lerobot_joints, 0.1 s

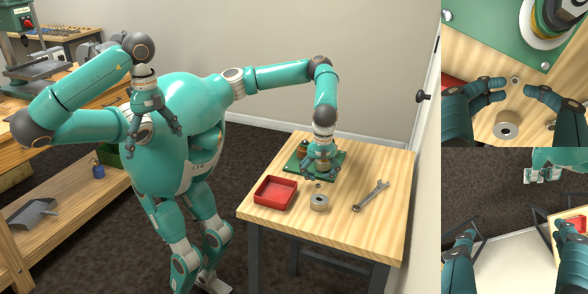R joints 168 103 -93 123 137 -115 -28, 281 -300 1161, 0 0 -100, 0 100 0, 126, tips 0 -75 146, 12 74 147, -12 74 147. L joints 115 66 -88 104 -81 80 100, 502 173 882, -1 1 -100, 79 62 0, 24, tips 0 21 130, 12 -20 131, -12 -20 130. Torso joints 402. Base. Camera 957 -749 1591, -61 62 -50, 73 68 -5
{"right_j1.pos": 168.0, "right_j2.pos": 103.2, "right_j3.pos": -92.9, "right_j4.pos": 122.9, "right_j5.pos": 136.9, "right_j6.pos": -115.1, "right_j7.pos": -27.5, "right_grip.pos": 100, "right_thumb_x.pos": 0.0, "right_thumb_y.pos": -74.9, "right_thumb_z.pos": 145.6, "right_index_x.pos": 11.5, "right_index_y.pos": 73.6, "right_index_z.pos": 146.7, "right_middle_x.pos": -11.5, "right_middle_y.pos": 73.6, "right_middle_z.pos": 146.7, "left_j1.pos": 114.9, "left_j2.pos": 65.6, "left_j3.pos": -87.7, "left_j4.pos": 104.1, "left_j5.pos": -80.6, "left_j6.pos": 80.1, "left_j7.pos": 100.3, "left_grip.pos": 19, "left_thumb_x.pos": 0.0, "left_thumb_y.pos": 21.4, "left_thumb_z.pos": 129.6, "left_index_x.pos": 11.5, "left_index_y.pos": -19.8, "left_index_z.pos": 130.5, "left_middle_x.pos": -11.5, "left_middle_y.pos": -19.8, "left_middle_z.pos": 130.3, "t1.pos": 402.5, "forward.pos": 0.0, "left.pos": 0.0, "turn_left.pos": 0.0}

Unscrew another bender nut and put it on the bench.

{"right_j1.pos": 168.0, "right_j2.pos": 103.1, "right_j3.pos": -92.9, "right_j4.pos": 122.9, "right_j5.pos": 136.9, "right_j6.pos": -115.1, "right_j7.pos": -27.5, "right_grip.pos": 100, "right_thumb_x.pos": 0.0, "right_thumb_y.pos": -74.9, "right_thumb_z.pos": 145.6, "right_index_x.pos": 11.5, "right_index_y.pos": 73.6, "right_index_z.pos": 146.8, "right_middle_x.pos": -11.5, "right_middle_y.pos": 73.6, "right_middle_z.pos": 146.8, "left_j1.pos": 115.9, "left_j2.pos": 67.4, "left_j3.pos": -85.9, "left_j4.pos": 104.4, "left_j5.pos": -78.6, "left_j6.pos": 82.7, "left_j7.pos": 89.4, "left_grip.pos": 19, "left_thumb_x.pos": 0.0, "left_thumb_y.pos": 21.8, "left_thumb_z.pos": 129.8, "left_index_x.pos": 11.5, "left_index_y.pos": -19.5, "left_index_z.pos": 130.7, "left_middle_x.pos": -11.5, "left_middle_y.pos": -19.9, "left_middle_z.pos": 130.2, "t1.pos": 402.5, "forward.pos": 0.0, "left.pos": 0.0, "turn_left.pos": 0.0}
